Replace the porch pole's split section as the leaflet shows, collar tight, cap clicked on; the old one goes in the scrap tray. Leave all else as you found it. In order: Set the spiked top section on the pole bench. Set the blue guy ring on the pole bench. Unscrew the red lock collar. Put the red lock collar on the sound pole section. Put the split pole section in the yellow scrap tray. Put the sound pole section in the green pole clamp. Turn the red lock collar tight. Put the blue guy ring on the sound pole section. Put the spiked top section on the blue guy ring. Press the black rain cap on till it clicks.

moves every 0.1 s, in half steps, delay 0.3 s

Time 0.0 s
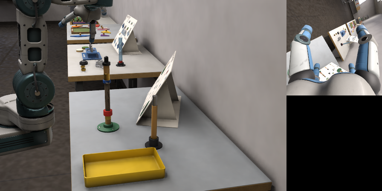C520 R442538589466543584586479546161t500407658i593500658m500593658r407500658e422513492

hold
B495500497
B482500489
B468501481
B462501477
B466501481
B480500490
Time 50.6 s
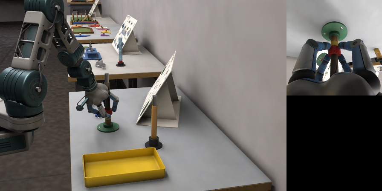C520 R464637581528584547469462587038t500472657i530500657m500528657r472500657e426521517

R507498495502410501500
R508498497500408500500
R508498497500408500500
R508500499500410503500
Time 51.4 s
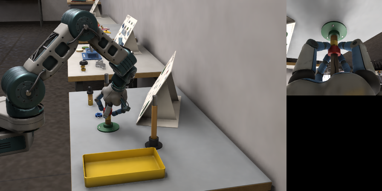C520 R465636581462584539408461493037t500472657i529500657m500528657r472500657e454537518

R503502497499476502500t500503499i495500498m500495498r506500498
R501500498499486502500t500499500i502500500m500501500r499500500
R501500498t500497500i504500501m500503500r498500500
Rt500495500i506500500m500505500r496500499
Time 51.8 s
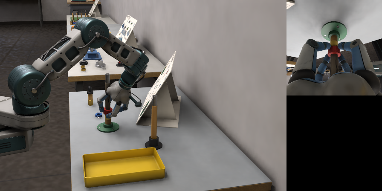C520 R465636581452584525415462464037t500472657i528500657m500528657r471500657e459542525

Rt500485501i515500501m500515500r486500500
Rt500481500i518500500m500519500r478500499
Rt500486500r483500500
Rt500494500m500508500r493500500
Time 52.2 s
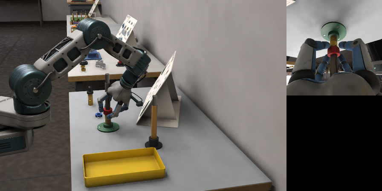C520 R465636581451584524416461462051t500464657i535500657m500535657r465500657e460543525

hold
hold
hold
hold
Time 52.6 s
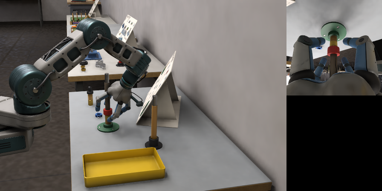C520 R465636581451584524416461462080t500451657i549500657m500549657r450500657e460543525

hold
R498502499500514500500t500501500i499500500m500499500r501500500
R498502496498530499500
R497502492498550499500
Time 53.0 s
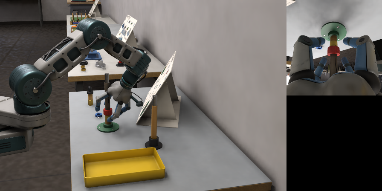C520 R465636581451584524416461462080t500451658i549500657m500549657r450500657e460543525

R494502489498566499500e454464449
R491504489498582499500e440456447
R489504488498592499500e429448454
R489506488498596499500e426448467
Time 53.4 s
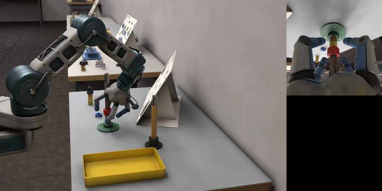C520 R465637580461584538408461493078t500451658i549500657m500548658r451500657e454537518

R489506488497596497500e422452482
R488506489496588499500e429460499
R488506489496576499500e438470507
R489508491496558499500
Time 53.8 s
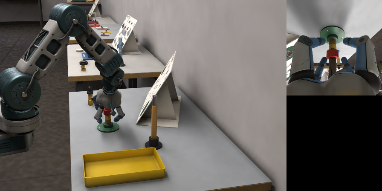C520 R464639578494585552425462554078t500451658i548500657m500548658r451500657e439527511

R492506491497540497500t500506500i494500500m500494500r506500500
R495506496497522497500t500512500i488500500m500488500r512500500
R498500499t500512500i488500500m500488500r512500500
Rt500502499i497500499m500496499r503500499
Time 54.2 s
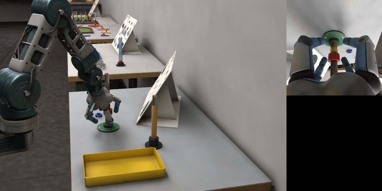C520 R462640575517586548456464582075t500453658i547500657m500547658r452500657e429523513

Rt500506497i489500496m500487495r511500496
Rt500514494i477500490m500474489r524500490
Rt500520492i469500486m500465484r533500485
Ri478500490m500467485
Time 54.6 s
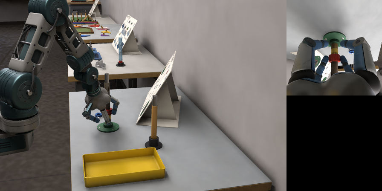C520 R462640575520586546458465584057t500463656i536500656m500539657r461500657e428522514

Rt500506498i491500496
Rt500497502i504500503m500473488r526500489
R500486497t500483508i526500513m500497501r502500502
R500470500r503500502
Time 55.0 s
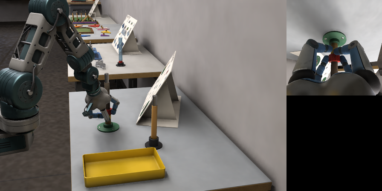C520 R462640576520586546458465584036t500482649i508500644m500537656r464500656e428522514

R500448500t500490505m500495501r504500502
R500432500m500493500r506500500
R500416500
R502406501m500492498r507500498
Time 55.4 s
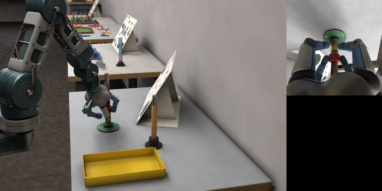C520 R462634575520587546458465584054t500466657i532500657m500539658r462500659e425520510

R500400503m500491498r508500498
R500398503m500490498r509500498
R500398500m500490497r509500497
R502400501m500489497r510500497
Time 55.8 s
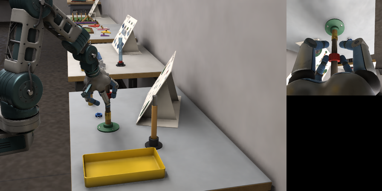C520 R462615576520586546458465584054t500466658i534500657m500538659r462500659e417514499

R502402501m500489496r511500497
R503408500500500503500m500488496r511500496
R512426492497506503500r512500496
R526448483497514503500m500487495
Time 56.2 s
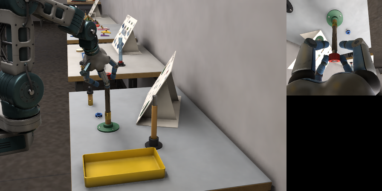C520 R462594575520586546458465584053t500466658i534500657m500538659r462500659e410512490

R546474469496526505500m500486495r512500496
R565492453495538503500r513500496
R578502441495548503500m500485495r514500495
R584506438496552502500
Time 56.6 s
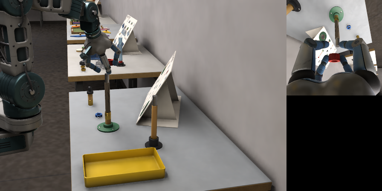C520 R467582571522588542468466588053t500466658i534500657m500538658r462500658e409512488

R586508435497554500500m500484495r515500495
R586508435497554497500m500484494r515500495
R586508435498554496500m500483494
R585508436501554493500r516500494
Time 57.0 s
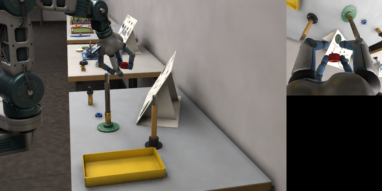C520 R485583558534589529503468595053t500466658i534500657m500538658r463500658e411512491

R577518442502546491500m500482494
R562532453502538491500r517500494
R540548469502526494500m500481493e525510511
R520562486501514496500r518500494e523512510
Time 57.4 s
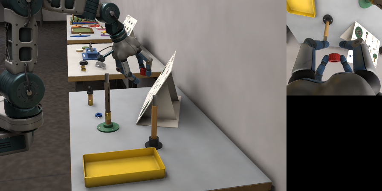C520 R503586544545588515536467587053t500466658i534500657m500537658r463500658e416513494

R508558494m500480493
R503546500r519500494
R499526502
R497510500m500479492r520500493
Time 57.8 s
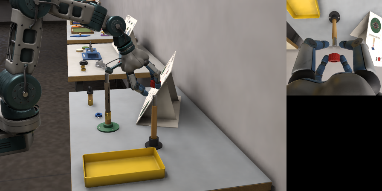C520 R509597540549587510546465581053t500466658i534500657m500537658r463500658e421515497

hold
R500502500m500478492r521500493
hold
Rm500478492r522500493
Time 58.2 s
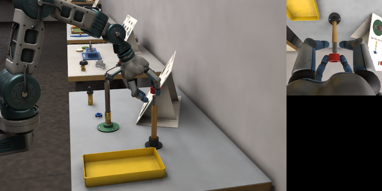C520 R509601540549587510546464582052t500466658i534500657m500537658r463500658e422515497

Rm500477492
Rr522500492
Rm500476491r523500492
R499500502
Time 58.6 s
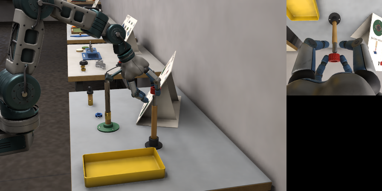C520 R509601540549587510546464582052t500466658i534500657m500537658r463500658e422515497

R496504502m500475491r524500491
R493508502
R496508502
R499508502m500474490r525500491
R500510500
R500518500r526500490
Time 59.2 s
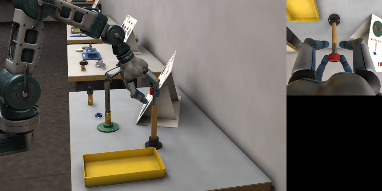C520 R508602540549587510546465582052t500466658i534500657m500537658r463500658e422515498

R498530499m500473490
R500544500
R500552500m500472489r527500489
R500552500
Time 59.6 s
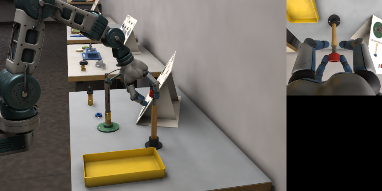C520 R508606540549587510546465582052t500466658i534500657m500537658r463500658e423516499

R500544500
R500538500m500471489r528500489
R498540499m500471488
R498550499r528500488
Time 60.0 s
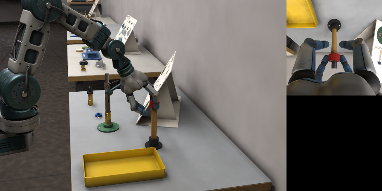C520 R508617540549587510546465582052t500466658i534500657m500537658r463500658e427518502

R500568500m500470488r529500488
R500582500
R500586500m500470487
R498576499r530500487e536538526
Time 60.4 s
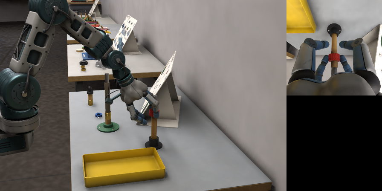C520 R508628540549587510546465582052t500466658i534500657m500537658r463500658e433521506

R498556499m500469487e524534515
R498538499e518524513
R500530500m500469486r531500487
R499524502m500468486
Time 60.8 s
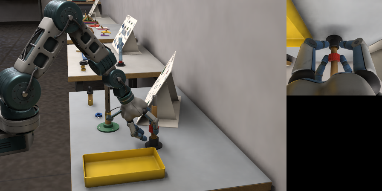C520 R508644540549587510546465582052t500466658i534500657m500536658r463500658e440529512

Rr531500486
Rr532500486
Rm500467485
R500500500
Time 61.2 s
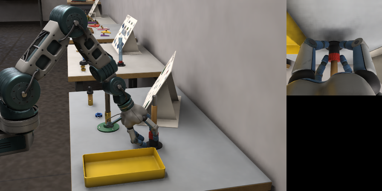C520 R508648540549586510546464582052t500466658i534500657m500536658r463500658e443531514

Rt500495500i505500500m500471486r528500487
Rt500486500i514500500m500481489r518500490
Rm500483490r516500490
Ri509500500m500485491r514500491
Rm500487493r513500493
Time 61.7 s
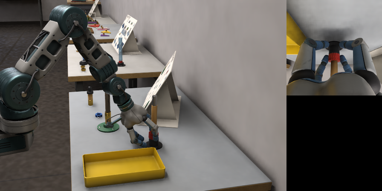C520 R508648540549586510546464582055t500463658i537500657m500536658r463500658e443531514

Rm500489495r511500495
Rm500491496r509500497
Rm500492497r507500498
Rm500494498r505500499
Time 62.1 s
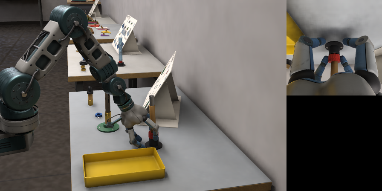C520 R508648540549587510546465582067t500452658i548500657m500538654r463500654e443531514

Rm500496499r503500500
Rm500498500r501500501
Rm500500501r500500501
Rm500501501r498500501
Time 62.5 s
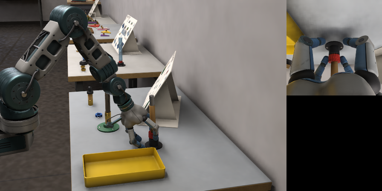C520 R508648540549587510546465582068t500452658i548500657m500538654r462500655e443531514

Rm500502501r497500501
Rm500504501r496500501
Rt500499500i501500500m500505502r495500501
R493486499t500498500i503500500m500508502r492500501
